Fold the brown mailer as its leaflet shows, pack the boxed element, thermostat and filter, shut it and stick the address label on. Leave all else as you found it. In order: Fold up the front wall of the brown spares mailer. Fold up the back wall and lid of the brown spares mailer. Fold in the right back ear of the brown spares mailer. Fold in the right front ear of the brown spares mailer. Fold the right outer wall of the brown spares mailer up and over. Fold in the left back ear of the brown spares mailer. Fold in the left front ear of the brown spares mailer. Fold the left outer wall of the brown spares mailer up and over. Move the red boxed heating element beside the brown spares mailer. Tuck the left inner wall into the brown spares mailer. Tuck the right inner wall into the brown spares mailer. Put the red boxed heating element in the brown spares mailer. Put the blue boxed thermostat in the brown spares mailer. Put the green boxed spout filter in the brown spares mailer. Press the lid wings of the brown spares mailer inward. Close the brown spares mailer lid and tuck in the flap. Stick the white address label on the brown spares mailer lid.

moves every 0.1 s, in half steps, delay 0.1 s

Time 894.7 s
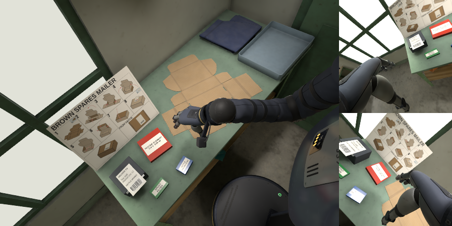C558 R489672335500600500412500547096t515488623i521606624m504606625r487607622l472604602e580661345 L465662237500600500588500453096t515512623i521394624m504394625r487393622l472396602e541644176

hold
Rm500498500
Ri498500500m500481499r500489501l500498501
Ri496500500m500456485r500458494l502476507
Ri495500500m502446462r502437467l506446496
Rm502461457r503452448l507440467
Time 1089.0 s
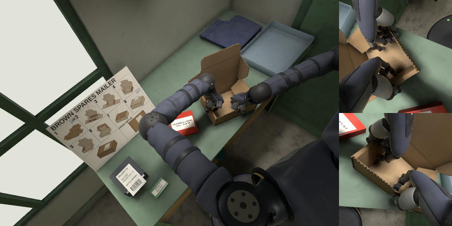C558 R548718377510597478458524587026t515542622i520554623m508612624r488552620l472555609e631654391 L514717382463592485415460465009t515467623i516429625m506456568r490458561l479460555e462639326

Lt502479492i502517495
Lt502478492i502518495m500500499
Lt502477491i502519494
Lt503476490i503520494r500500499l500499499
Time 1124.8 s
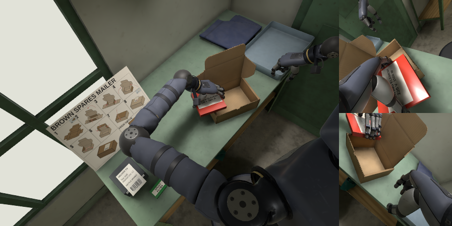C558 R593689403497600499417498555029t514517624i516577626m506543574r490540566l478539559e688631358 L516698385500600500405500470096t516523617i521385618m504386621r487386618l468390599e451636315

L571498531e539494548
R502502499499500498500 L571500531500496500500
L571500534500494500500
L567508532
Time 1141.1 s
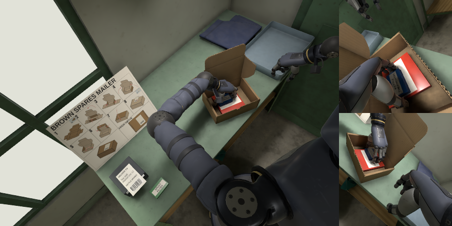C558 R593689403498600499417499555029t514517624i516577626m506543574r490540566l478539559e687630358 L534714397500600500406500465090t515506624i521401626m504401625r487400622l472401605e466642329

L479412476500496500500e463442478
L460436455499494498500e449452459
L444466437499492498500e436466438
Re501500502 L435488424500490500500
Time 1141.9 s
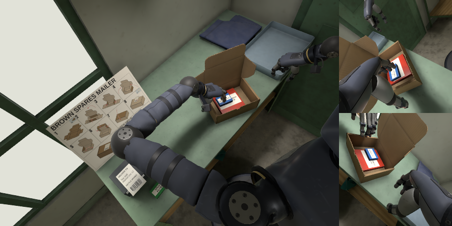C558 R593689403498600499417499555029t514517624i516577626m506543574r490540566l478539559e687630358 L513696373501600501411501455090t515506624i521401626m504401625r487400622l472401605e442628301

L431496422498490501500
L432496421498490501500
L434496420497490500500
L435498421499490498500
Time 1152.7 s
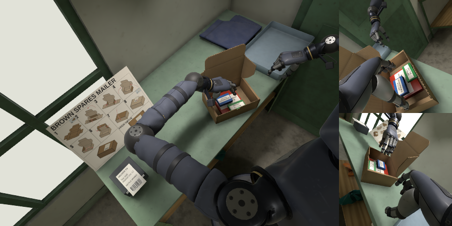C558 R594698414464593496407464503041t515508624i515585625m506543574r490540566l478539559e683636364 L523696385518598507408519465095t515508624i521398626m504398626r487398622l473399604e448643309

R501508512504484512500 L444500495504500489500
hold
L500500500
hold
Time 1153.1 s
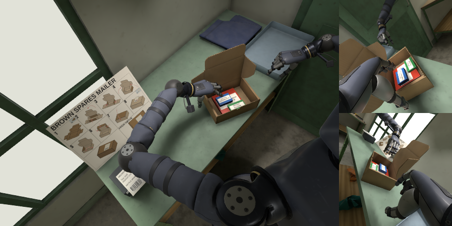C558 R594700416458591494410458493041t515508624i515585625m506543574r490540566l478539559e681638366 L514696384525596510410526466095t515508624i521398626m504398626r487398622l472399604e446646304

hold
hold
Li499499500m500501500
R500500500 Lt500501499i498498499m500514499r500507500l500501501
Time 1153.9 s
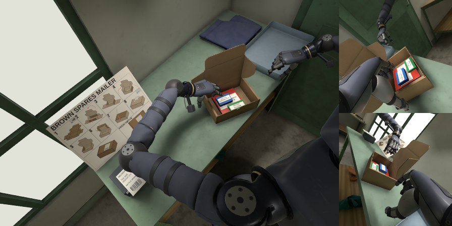C558 R594700416458591494409458494041t515508624i515585625m506543574r490540566l478539559e681638366 L514696384524597510410526466076t515511623i517398625m505443607r487437613l474425610e446646304

Lm501503487r501505478l502509466
Lm500501496l500500486
Lr500499495l501499494
L500508500t500492501i500508500m500500499
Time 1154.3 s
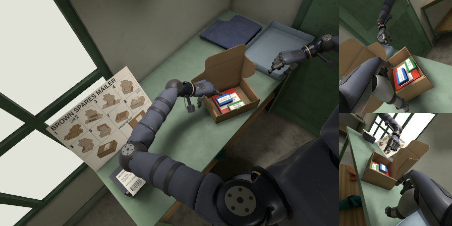C558 R594700416458591494409458494041t515508624i515585625m506543574r490540566l478539559e681638366 L514696384524597510410526466070t515512623i515398625m506457575r490461569l479461563e446646304

L498524501t500489501i500512500e504504505
L498536501t500486501i500512500l500500499
L500538500t500487500i500505500
L499540498t500494500i500505500
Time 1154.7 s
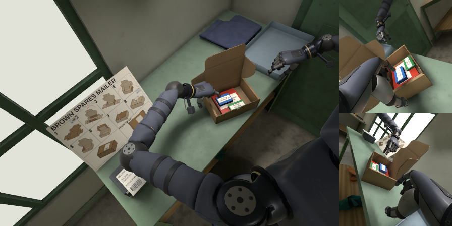C558 R594700416458591494409458494041t515508624i515585625m506543574r490540566l478539559e681638366 L514702385524597509410526466050t515499624i515410625m506457574r490460566l479461560e447648304

L497538500i500501500
R490500503 L500536500t500492500i500509500m500500499l500500499
R470498507500502503500e488498514 L500530500t500497500i500501500m500499500l500501500
R457496510500504503500 L500526500t500493500i500508500m500500499r500500499l500500499
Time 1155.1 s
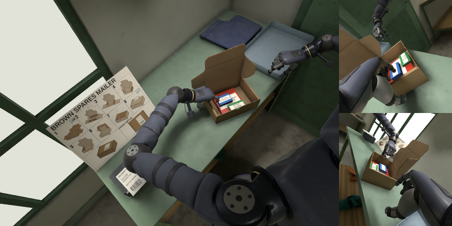C558 R593700416458591494409458494041t515508624i515585625m506543574r490540566l478539559e681638367 L513709385524597510410526466042t515493624i515415625m506457574r490459566l479461559e448652304

R451496512500504503500 L500526500t500502500i500497500m500500501r500500501l500500501
R453496511500506503500 L500526500r500500501
R454496512501506504500e482522513 L500524500
R458498497500506503500e491522504 L499526498m500500502
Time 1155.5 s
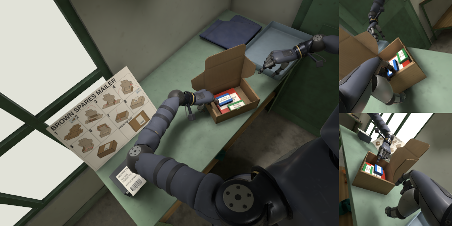C558 R583699418456590495410456497041t515508624i515585625m506543574r490540566l478539559e676639371 L514714385525596510410526466039t515490624i515416626m506456573r490460566l478461560e449655304

R465504474500510500500e509512488 L499526498l500500499
R464500459502514499500e515496486
R458498461500516497500 Lm500501506
R450494478499518498500
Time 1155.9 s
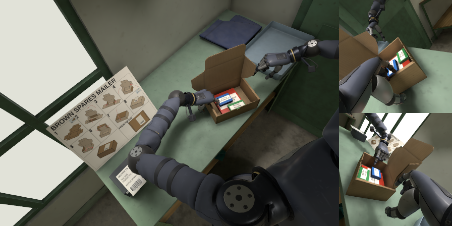C558 R574699413456590500410456504041t515508624i515585625m506543574r490540566l478539559e677641370 L514714385524596511410527466041t515492624i515415625m506456570r490460566l478461559e449656305

R442492494500518500500 Lm500501507
R440492508500518500500i499501501
R443496521500516500500i499502501 Lm499499507
R446502531500514500500 Lm499499507
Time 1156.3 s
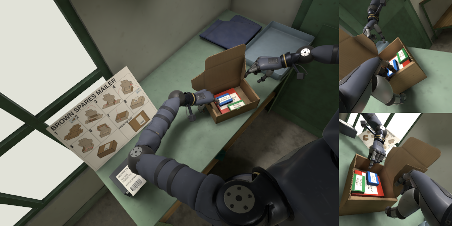C558 R563697412456590505412456516041t515508624i515584626m506543574r490540566l478539559e671640376 L514714385524596511410527466041t515492624i515415625m507457571r490460566l478461559e449656305

R451508538500512500500 Lm500499507
R461510532500510500500i500504499 Lm500500507
Lm500500508
R510500497
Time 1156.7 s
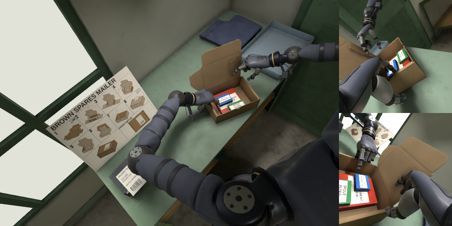C558 R554698417457590508413456522041t515508624i515583626m506543574r490540566l478539559e665638381 L514714385524596512410527466042t515492624i515415625m506456572r490460566l478461559e449656304

R541494474499498498500i499504500 Lm500500508
R559492462499496496500i499503500e554474462 Lm500500508
R569498462498498491500e551472458
R569504465496502488500
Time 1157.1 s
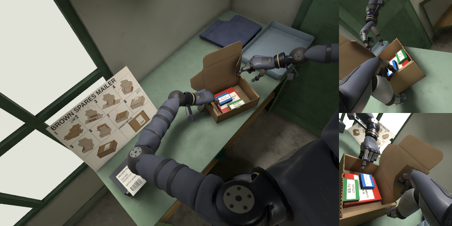C558 R561697412458590508412457522042t515508624i515587625m506543574r490540566l478539559e671636377 L514714385524596512410527466041t515492624i515415625m506457574r490460566l478461559e449656304

R571508464496506488500i500499500
R554506472497504492500i501498500
R525504486498502497500 Lm499500507
R504504499
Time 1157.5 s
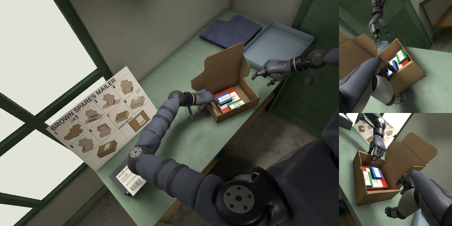C558 R577697404465593508410464525042t515508624i515587625m506543574r490540566l478539559e682631366 L514714385524596512410527466041t515492624i515415625m506457574r490460566l478461559e449656304

Ri500499500
hold
R498502504 Lm500500506
hold
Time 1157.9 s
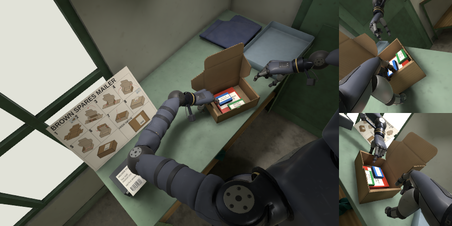C558 R577698404465593508410464526042t515508624i515586625m506543574r490540566l478539559e682631366 L514714385525596512410527466041t515492624i515415625m506457574r490460566l478461559e449656304

R499504508
hold
R498502507 Lm501500506
hold
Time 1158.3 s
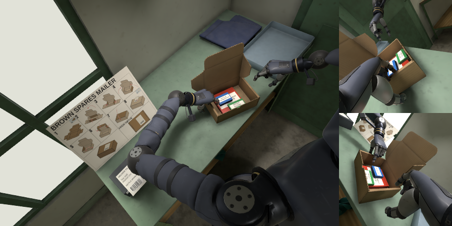C558 R577698405465593508410464526042t515508624i515586625m506543574r490540566l478539559e682631366 L514714385525596512410527466041t515492624i515415625m506457574r490460566l478461559e449656304

R498502504
Rt500502500i500497500
R496506501498504497500t500510500i500489500 L499520498
R492504496496510495500t500512500i500487500 L499512498
R488502491495514496500t500511500i500489500 L497502500m499500505
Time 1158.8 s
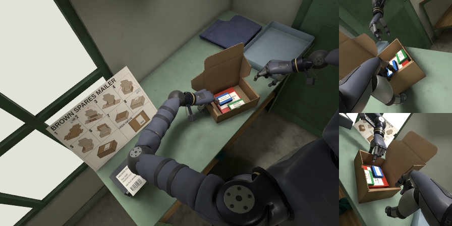C558 R576698404466594507410465527036t515511624i515581625m506543574r490540566l478539559e681631367 L514714385524596511410527466041t515492624i515415625m507457574r490460566l478461559e449655304

R489500488496514498500t500508500i500496500 L497494500496498501500
R489500488496514498500t500501500i500497500 L500488500e495482504
R490500490496516495500t500502500 L502480499m500499500
R488502487495520494500t500503499i500495499 L500470500500498500500m500499497
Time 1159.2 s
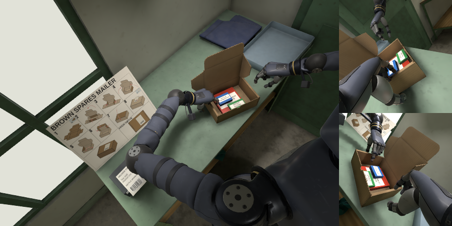C558 R574698402469595508413469538021t515522624i515571625m506543574r490540566l478539559e681632368 L514712385524597510410526465041t515492624i515415625m506457579r490460566l478461559e448652305

R477502477492532493500t500499500i499500500 L497454500500496500500m500499496
R469500469490544490500t500505499i500496499 L489442498500494497500
R465498467490550490500t500499501i500502501 L466450495502492496500m500500498
R463500468489550488500t500504500i500496500 L447468493504488495500
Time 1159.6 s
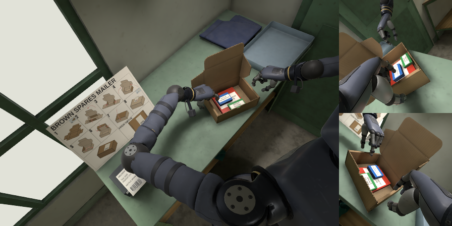C558 R570699398476597508421476557018t515523624i515569625m506543574r490540566l478539559e677636371 L513703385524596510411526462041t515492624i515415625m506456575r490460566l478461559e446649303

R463502465489550488500t500499501i500501501 L433484491502486493500e478494454
R463502465489550488500t500499500 L430492490504486492500e480498455
R466504465488548487500 L428496492504486492500
R468510464488548487500e386528554 L430498490504486492500
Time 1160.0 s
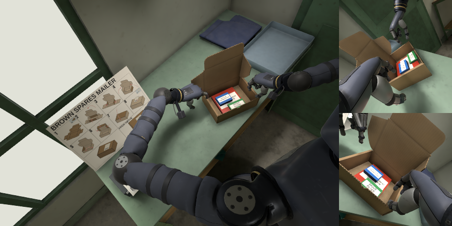C558 R563699391486599507447486583017t515524624i516569626m506543574r490540566l478539559e662643382 L500698383527595516416531455041t515492624i515415625m506456574r490460566l478461559e441647294

R470522467488546487500 L430496490504486492500
R474538472490538487500 L438496492502486493500
R485548484494520492500 L465498497
R496550495
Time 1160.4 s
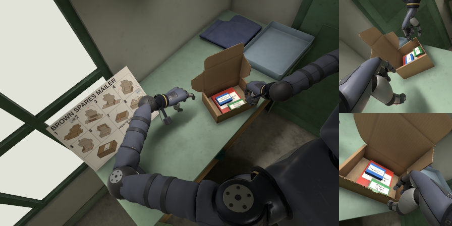C558 R556704383497600501477498597018t515524624i516570626m506543574r490540566l478539559e637652391 L484697381531593521424538447041t515492624i515415625m506456574r490460566l478461559e439649284

R503550500
R503546500500500500500
R500526500
R499508498
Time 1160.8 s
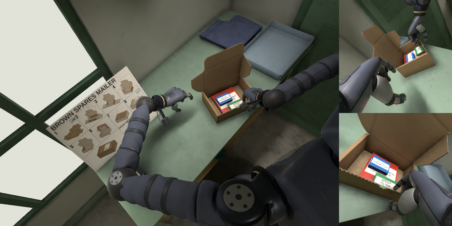C558 R556714383497600501478498598018t515524624i516570626m506543572r490540566l478539559e637656389 L484697382531593521424537447041t515492624i515415625m506456574r490460566l478461559e439649284

hold
Rm500501502 L500500500
Rt500505500i500494499
Rm500500502
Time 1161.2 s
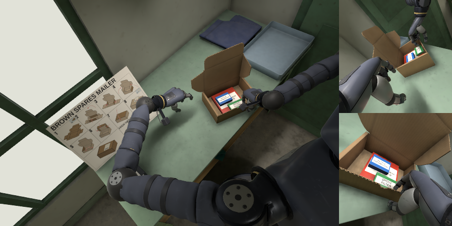C558 R556714383497600501478498598018t515524624i516570626m506543572r490540566l478539559e637656389 L484697381531593521424537447041t515492624i515415625m506456574r490460566l478461559e439649284

Ri500494500
Rt500504500i500496500
Rt500504500i500496500
Rt500504500i500495500
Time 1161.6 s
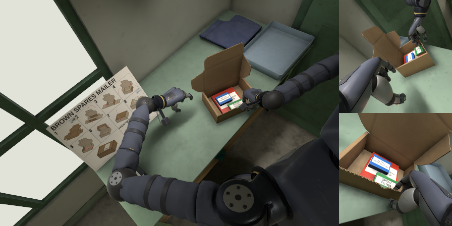C558 R556714383497600501478498598010t515529624i516563626m506543572r490540566l478539559e637656389 L484697381531593521424537447041t515492624i515415625m506456574r490460566l478461559e439649284

Rt500504500i500495500
Rt500504500i500495500
Rt500504500i501495500
Rt500504500i501495500
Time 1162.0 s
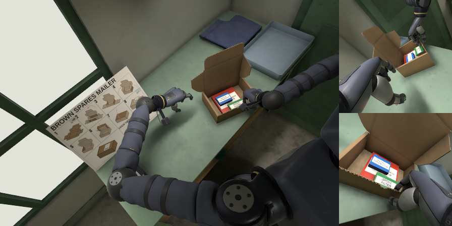C558 R556714383497600501478498598000t515535624i516557626m506543572r490540566l478539559e637656389 L484697381531593521424537447041t515492624i515415625m506456574r490460566l478461559e439649284

Rt500504500i501495500
Rt500504500i500499499
Rt500504500i500500499
Rt500502500i500496499
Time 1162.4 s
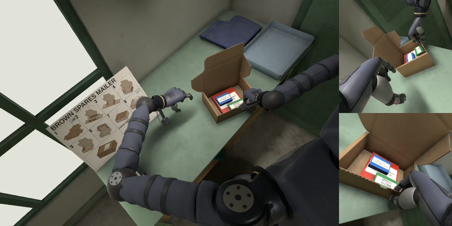C558 R556714383497600501478498598000t515539624i517554626m506543572r490540566l478539559e637656389 L484697381531593521424537447041t515492624i515415625m506456574r490460566l478461559e439649284

Rt502518492i504477491m500501500r500500499l501500499
Rt504533482i508462479m500500497r500500497l501501497
Rt506540474i510456469
R500506497i510458470m500500497r500500497l501500497 L498500501502498499500
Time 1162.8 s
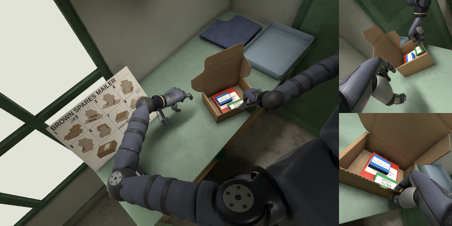C558 R556714383497600501478498598000t515541624i517552626m506544570r490540564l479540557e637656389 L484697382531593521424537447041t515492624i515415625m506456574r490460566l478461559e439649284

R502514496t507540475m500500497r500500497l500500498 L496502508503496498500
R503522498i510457470m500500497l500500498e499502498 L492504519505492494500
R504532499t507538476m500500497r500500497l500501498 L481504542507490492500
R504536499 L476502561507490492500
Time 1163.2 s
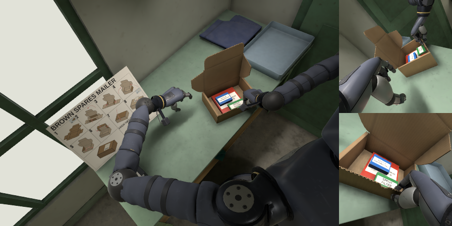C558 R556714383496600502478497598000t514542623i516553626m506544567r490540561l479540555e637656389 L483697383532591524427540445041t515492624i515415625m506456574r490460566l478461559e439650284

R504536499t507538476m500500497r500501497l500501498 L483502571504492492500e518512547
R506536501 L498502567504492495500
Rm500501498l500501498 L528498554503494498500
Rr500501499 L549498531
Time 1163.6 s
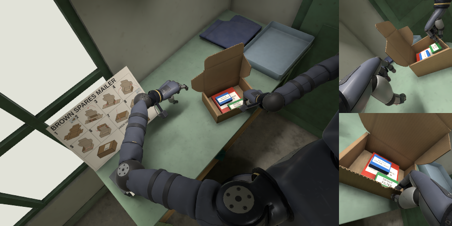C558 R556715383496600503478496598000t514543623i516553626m506544564r490541557l478541552e638656389 L481697396535589530433547443041t515492624i515415625m506456574r490460566l478461559e443653293

L544498494
L528502464
Rr500501499 L524506452e480486457
L528508454498500501500e484486462
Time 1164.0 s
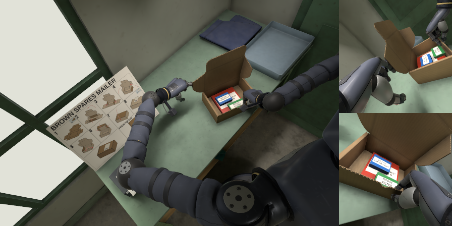C558 R556715383495600503478496598000t514543623i516553626m506545563r490542557l478542551e637657389 L489696395535588531433547442041t515492624i515415625m506456574r490460566l478461559e442653292

L534508462497498502500e487486470
L544508469495496504500
L552502483495492504500
L557496499495488504500
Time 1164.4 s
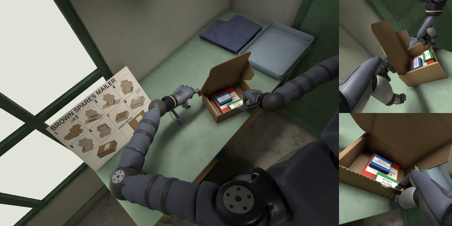C558 R556715383496600503478496598000t514543622i516554626m506545563r490543556l478542551e638656389 L497697385532590531434544439041t515492624i514415625m506456574r490460566l478461559e439648286

L558492514497484502500
L553488527497484500500
L542488536499486498500i501497500e515410569
L536490541500488500500i501496500
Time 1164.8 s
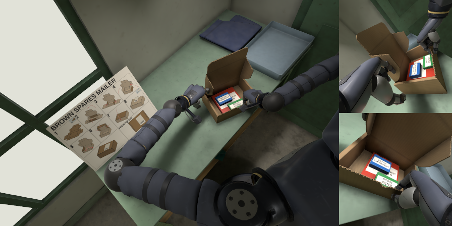C558 R556715383496600503478496598000t514544622i516554626m506545563r490543556l478542551e638656389 L508695387528590532442543431040t515492624i515417625m506456574r490460566l478461559e440634296

L525494546498488501500
L517498555498486501500i500495500
L512504562500486503500
L507510565501488502500
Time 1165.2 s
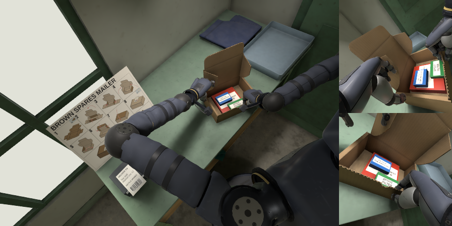C558 R556715383495600503478496598000t514544622i516554626m506545563r490543556l478542551e637656389 L514694396525590535448543426041t515492624i515416626m506456574r490460566l478461559e451614313

L504510552500492500500i500495500
hold
L496500491i499496499
L489494456498502501500
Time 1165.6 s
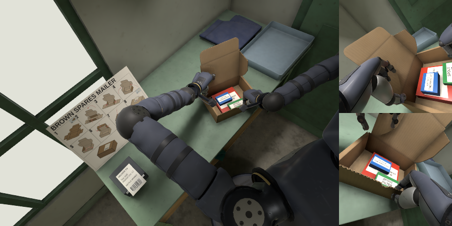C558 R556715383495600503478496598000t514544622i516554626m506545563r490543556l478542551e637656389 L515695403523590536452543424041t515492624i516414626m506456574r490460566l478461559e454613317

L480494435495502504500e473470455
L474500427492500506500i499499500e478464454
L473506425489498506500e487456460
L476508428489494506500i500502501e487462460
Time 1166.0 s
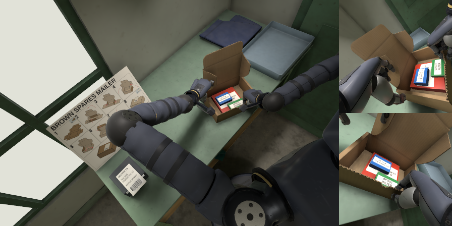C558 R556715383496600503478496598000t514544622i516554626m506545563r490543556l478542551e638656389 L510694388521592533450539422043t515492624i515411625m506456574r490460566l478461559e450605308

L483508448e486482465
L492506476i501503500e491496482
Le496502495
Li500501500
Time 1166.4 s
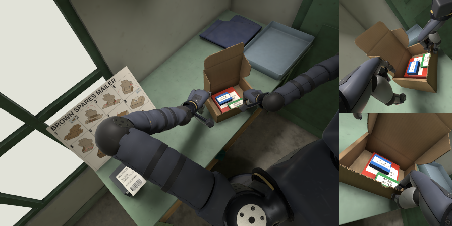C558 R556715383496600503478496598000t514544622i516554626m506545563r490543556l478542551e638656389 L507694378518593531452535420041t515492624i515414625m506456574r490460566l478461559e448603303

hold
L499502506498500501500
hold
Rt505527486i507466482 L493504508497502500500t500506500i500494500
